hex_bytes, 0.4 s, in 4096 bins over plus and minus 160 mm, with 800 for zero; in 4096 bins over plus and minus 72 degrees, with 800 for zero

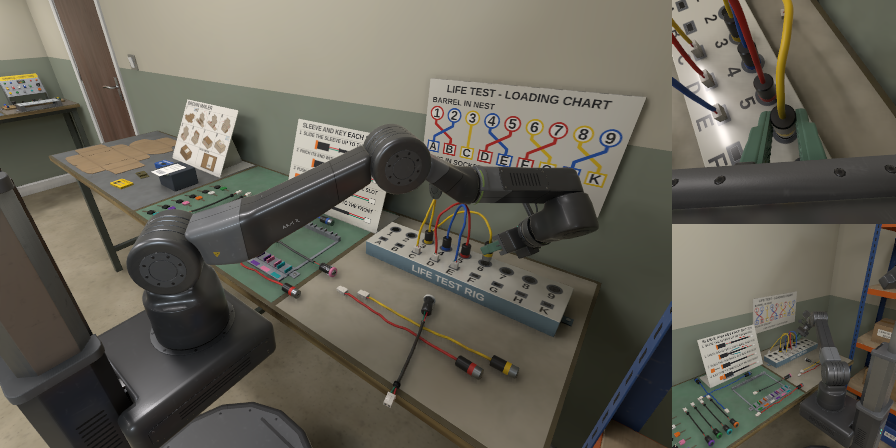R 377 510 734, -32 73 61, 88 0 47, 22. Base. Camera 605, -1 51 86, 100 2 0

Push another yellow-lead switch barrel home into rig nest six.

7BA7FD8537FC80B7FCFFF800800800
